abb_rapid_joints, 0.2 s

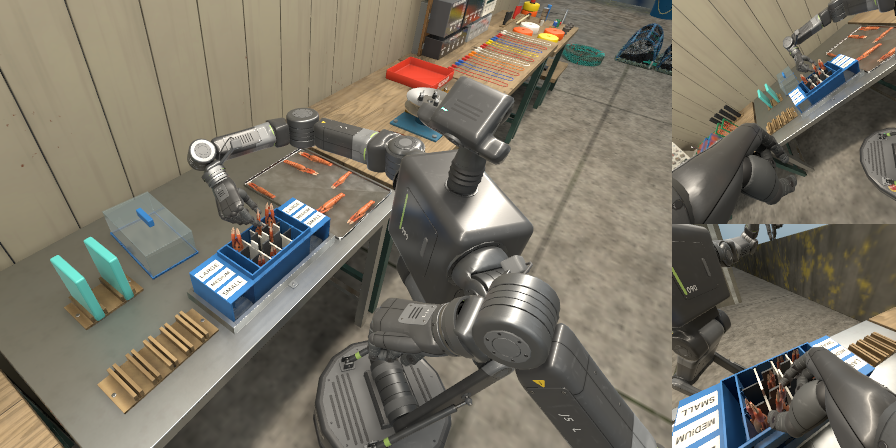R joints 82 52 -82 73 136 -100 -45, 399 -266 1009, -64 7 -77, 12 99 -1, 25, tips 14 14 124, 15 64 125, 7 45 63, -10 43 56, -22 42 51. L joints -3 95 55 120 129 -91 -3, 261 302 1236, 0 0 -100, -65 76 0, 9, tips 15 -30 124, 16 -65 126, 6 -43 74, -10 -40 66, -21 -40 59. Torso joints 311. Base. Camera 460 552 1753, -24 -69 -68, -96 26 7
T_ROB_R: MoveAbsJ [82.4,52.3,-82.4,72.8,135.5,-100.0,-44.9], vmax, fine, tool0;
T_ROB_R: g_MoveTo 25.3;
T_ROB_R: Set_thumb [13.6,14.4,124.5];
T_ROB_R: Set_index [15.2,64.1,125.1];
T_ROB_R: Set_middle [6.8,45.3,62.7];
T_ROB_R: Set_ring [-10.2,43.1,55.9];
T_ROB_R: Set_little [-21.6,42.0,51.0];
T_ROB_L: MoveAbsJ [-3.4,95.5,55.3,120.5,128.7,-90.8,-2.6], vmax, fine, tool0;
T_ROB_L: g_MoveTo 9.4;
T_ROB_L: Set_thumb [14.9,-29.6,124.3];
T_ROB_L: Set_index [15.5,-64.6,125.8];
T_ROB_L: Set_middle [6.4,-43.3,74.3];
T_ROB_L: Set_ring [-9.7,-39.9,66.0];
T_ROB_L: Set_little [-21.4,-39.5,59.1];
Set_torso [310.8];
Set_base [0.0,0.0,0.0];

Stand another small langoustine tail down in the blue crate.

T_ROB_R: MoveAbsJ [82.4,52.0,-82.3,72.8,135.5,-99.9,-44.7], vmax, fine, tool0;
T_ROB_R: g_MoveTo 25.2;
T_ROB_R: Set_thumb [13.3,13.9,124.3];
T_ROB_R: Set_index [15.1,63.7,125.1];
T_ROB_R: Set_middle [6.7,44.8,63.1];
T_ROB_R: Set_ring [-10.5,42.6,56.0];
T_ROB_R: Set_little [-21.2,41.1,51.0];
T_ROB_L: Set_thumb [14.8,-29.6,124.3];
T_ROB_L: Set_index [16.1,-64.8,125.8];
T_ROB_L: Set_middle [6.3,-43.3,74.5];
T_ROB_L: Set_ring [-9.8,-40.6,65.5];
T_ROB_L: Set_little [-21.2,-39.5,58.5];
Set_base [0.0,-0.1,0.0];
